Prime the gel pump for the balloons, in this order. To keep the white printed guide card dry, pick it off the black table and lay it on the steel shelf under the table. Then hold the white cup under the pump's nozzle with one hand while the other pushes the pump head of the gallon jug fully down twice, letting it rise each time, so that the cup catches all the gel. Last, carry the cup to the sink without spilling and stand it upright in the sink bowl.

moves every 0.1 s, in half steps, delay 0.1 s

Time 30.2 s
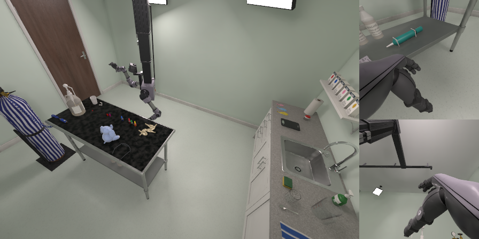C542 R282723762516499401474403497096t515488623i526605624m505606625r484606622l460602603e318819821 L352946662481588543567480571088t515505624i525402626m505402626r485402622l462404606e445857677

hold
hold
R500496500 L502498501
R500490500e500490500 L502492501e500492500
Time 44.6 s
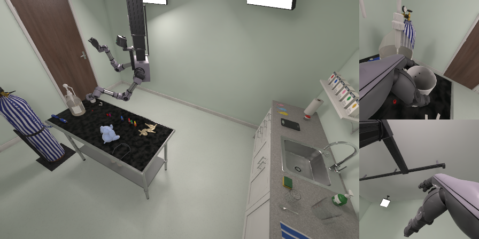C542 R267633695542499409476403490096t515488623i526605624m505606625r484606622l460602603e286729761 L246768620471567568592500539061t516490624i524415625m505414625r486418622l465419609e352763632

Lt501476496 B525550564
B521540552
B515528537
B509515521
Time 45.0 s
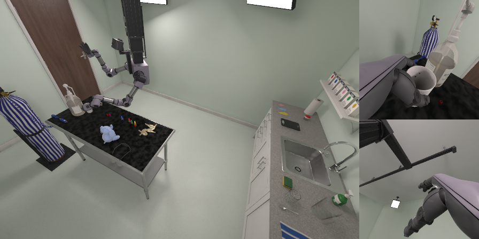C542 R268633656556498417478403487096t515488623i526605624m505606625r484606622l460602603e276729724 L259768579461567563585500553061t515490624i524415625m505414625r486418622l465419609e361763607

hold
hold
hold
hold
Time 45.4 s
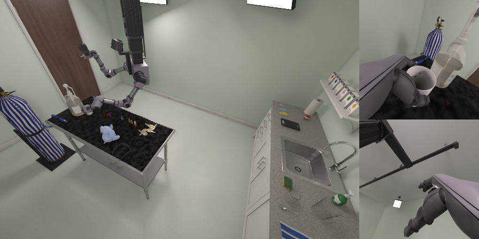C542 R268633654557499418478403486096t515488623i526605624m505606625r484606622l460602603e276729722 L260768577460567563585500553061t515490624i524415625m505414625r486418622l465419609e362763605

hold
hold
hold
Rt505503501i500503499
Rt534524502i501513494m500508499r500503499
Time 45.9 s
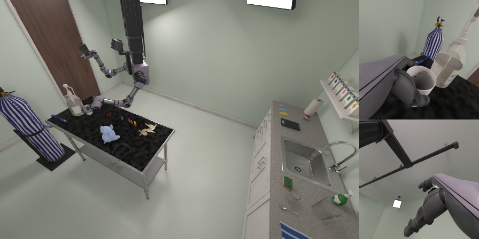C542 R268633654557499418478403486096t516488623i526606624m505606625r484606622l460602603e276729722 L260768577460567563584500554061t515490624i524415625m505414625r486418622l465419609e362763605

Rt557554489i502522488m500522495r499512496l499504497
Rt553580469i504534475m500535486r498525488l498508495
Rt516589453i503525479m500532484r497528484l497515488
Rt486567461i502514487m500521486r498520486l496517485
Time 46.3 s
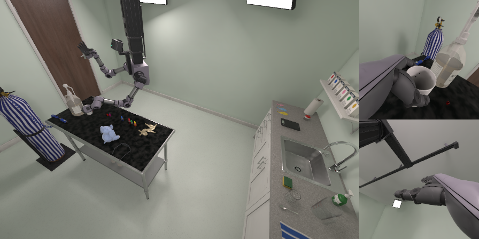C542 R268633654557499418478403486068t578551606i529634607m505635617r482624615l459606601e276729722 L260768577460567563584500554061t515490624i524415625m505414625r486418622l465419609e362763605

Rm500510491r499510492l497511489
Ri500502497m500507493r499508492
Rt494504498i500502497m500505495r499507493l499503496
R493508493502502501500t496503499l499504495 L490496505500502500500
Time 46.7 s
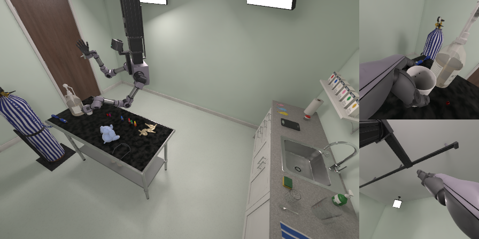C542 R268633654557499418478403486030t558602575i530642598m505652603r480643600l457618591e276729722 L260768577460567563584500554061t515490624i524415625m505414625r486418622l465419609e362763605

R480522483508506503500i500501499 L474488512500506500500
R464540471514512504500 L450480523500512500500
R451554461519516507500 L432472531500516500500
R442566453523518509500 L422466539500518500500
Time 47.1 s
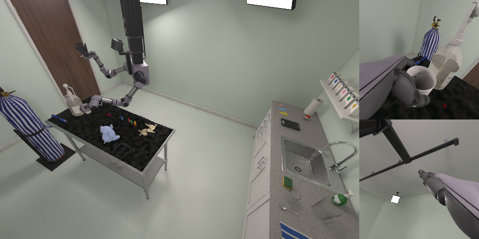C542 R262641649551507414479404480029t555604574i530643597m505653602r480645597l456619589e277730720 L251765581465567566588500547061t515490624i524415625m505414625r486418622l465419609e354757606

R440568449524520510500 L421464540500518500500
R440568449525520509500 L423462544500516500500
R440570449525520509500 L425460545500514500500
R441568452524522508500 L434462542500510500500
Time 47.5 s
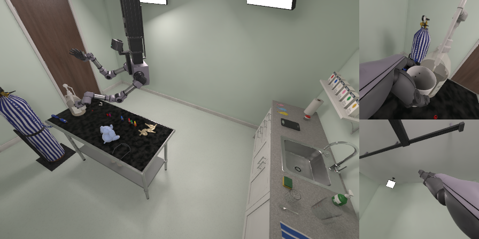C542 R249656638538525411482408466029t555604574i530643597m505653602r480645597l456619589e278731713 L236757590473567570593500536061t515490624i524415625m505414625r486418622l465419609e340742606

R442570450524522508500 L448468538500506500500
R442570450525520509500 L468480525497502501500t500476497i500512499r500504499
R442572450524520510500
R443568451524522510500 L497498501500500500500
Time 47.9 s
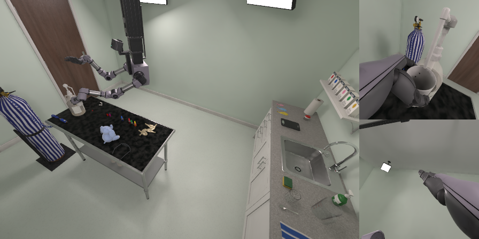C542 R238669629526540412481413455029t555604574i530643597m505653602r480645597l456619589e279731707 L228753596476567570594500533061t514490624i524415625m505414625r486418622l465419609e334734607

R443570448525522509500
R443570448525522509500
R443572448525522509500
R444572449525524509500 Lt503476497i500511500
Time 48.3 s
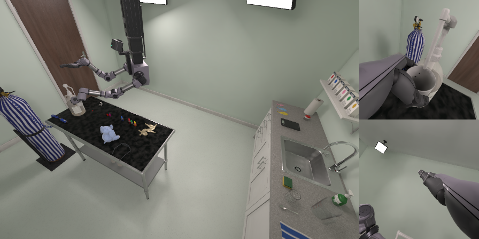C542 R224686618509557418478421442029t555604574i530643597m505653602r480645597l456619589e282728696 L228752596476567570594500533060t514490624i524415625m505414625r486418621l465419609e334733607

R443574448527524510500
R444572449526524511500
R444574449526524511500
R445574447526526511500
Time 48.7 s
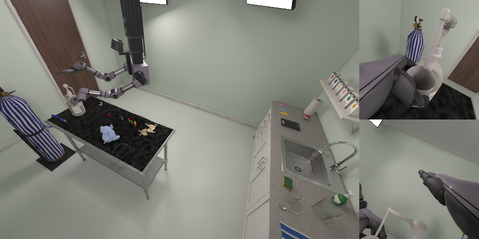C542 R212702608493571430473431433029t555604574i530643597m505653602r480645597l456619589e285724687 L228753596476567570594500533061t515490624i524415626m505414625r486418621l465419609e334733607

R447574449526526511500
R456568454524524510500
R464558463520520510500
R475538475514516508500
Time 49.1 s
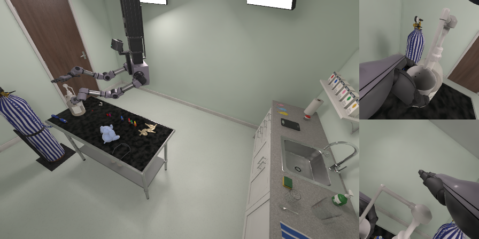C542 R202717599479581446466442426029t555604574i530643597m505653602r480645597l456619589e287716679 L228753596476567570594500533061t515490624i524415626m505414625r486418621l465419609e334733607

R487516490
hold
hold
hold
hold
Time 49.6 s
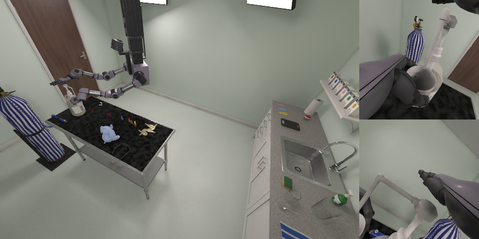C542 R201719598475582448464443426029t555604574i530643597m505653602r480645597l456619589e288715678 L228753596476567570594500533061t515490624i524415626m505414625r486418621l465419609e334733607

hold
hold
L501500503
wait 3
R500508500
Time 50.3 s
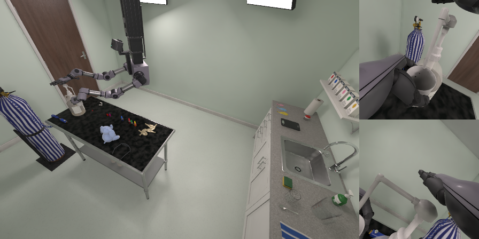C542 R201719598475582448464443426029t555604574i530643597m505653602r480645597l456619589e288715678 L228753596476567570594500533061t515490624i524415626m505414625r486418621l465419609e334734608

R500518500
R500526500
R500526500
R500530500
